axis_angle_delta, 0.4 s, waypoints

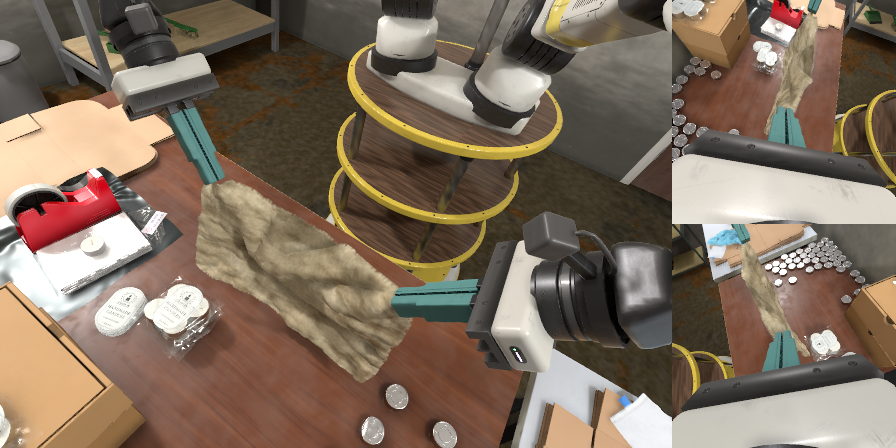R 749 -80 244, 11 66 -74, 99 -16 0, 1. L 742 228 242, 6 -67 -74, -99 -10 1, 2. Camera 974 244 586, -59 -31 -75, -59 80 13

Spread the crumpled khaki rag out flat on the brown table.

right position: 0.0 0.0 0.0; gripper: 0.1
left position: 0.0 0.0 0.0; gripper: 0.3
